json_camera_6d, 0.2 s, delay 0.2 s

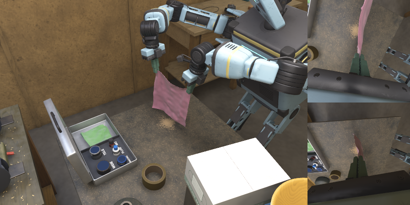R 12 -161 1227, 14 85 51, 76 -43 49, 2. L 159 -53 1098, -13 65 75, 77 -42 49, 2. Base. Camera 930, 0 -76 -65
{"right": {"position": [0.012, -0.161, 1.227], "rotation": [-0.630, -0.322, 0.707, 0.763, -0.426, 0.486], "gripper": 0.002}, "left": {"position": [0.159, -0.053, 1.098], "rotation": [-0.629, -0.639, 0.444, 0.768, -0.417, 0.486], "gripper": 0.002}, "base": [0.000, 0.000, 0.000]}

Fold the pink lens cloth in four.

{"right": {"position": [0.007, -0.148, 1.232], "rotation": [-0.630, -0.323, 0.706, 0.764, -0.424, 0.487], "gripper": 0.003}, "left": {"position": [0.154, -0.040, 1.103], "rotation": [-0.630, -0.639, 0.442, 0.766, -0.416, 0.490], "gripper": 0.003}, "base": [0.000, 0.000, 0.000]}
